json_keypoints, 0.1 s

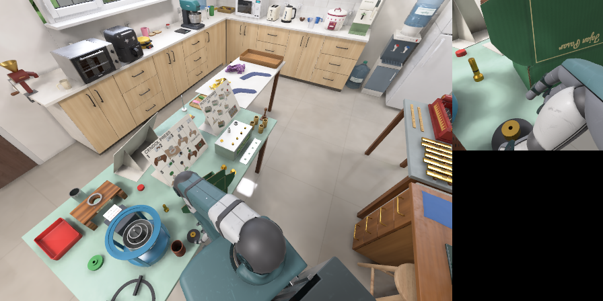R 335 89 76, 42 62 -66, 83 -56 1, 46, tips 15 5 124, 15 89 126, 6 43 75. Base. Camera 5 130 1063, 55 -36 -76, -55 -84 0
{"arm": {"points": [284.8, 14.9, 156.2, 308.0, 107.4, 76.1, 362.9, 70.4, 76.7], "thumb": [15.0, 4.9, 124.4], "index": [15.4, 89.0, 125.8], "middle": [6.3, 43.1, 74.5]}, "base": [0.0, 0.0, 0.000]}

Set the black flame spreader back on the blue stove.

{"arm": {"points": [277.4, 3.0, 138.6, 306.5, 95.8, 60.8, 359.3, 55.6, 60.9], "thumb": [14.7, 5.1, 124.4], "middle": [6.3, 43.2, 74.6]}}
